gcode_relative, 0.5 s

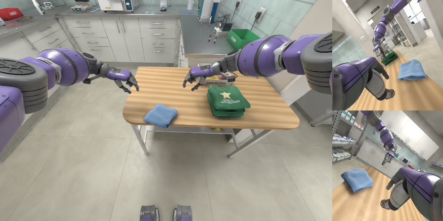R 618 -122 931, 6 33 -94, 15 93 34, 20, tips 15 22 125, 15 71 126, 7 43 75, -10 40 66. L 605 172 920, 0 -38 -93, 0 93 -38, 20, tips 15 -22 124, 16 -71 125, 6 -44 74, -10 -40 66. Base. Head 0 52. Camera 161 0 1310, 62 0 -78, 0 -100 0

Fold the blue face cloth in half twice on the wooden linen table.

T1 G91 G1 X-28.5 Y-4.3 Z-0.8 A2.7 B-1.0 C-5.8 S20.8
T1 M100 (thumb) -0.2 -1.6 0.0
T1 M100 (index) 0.2 1.6 0.0
T2 G91 G1 X0.4 Y-0.3 Z-0.3 A0.0 B0.0 C0.0 S20.3
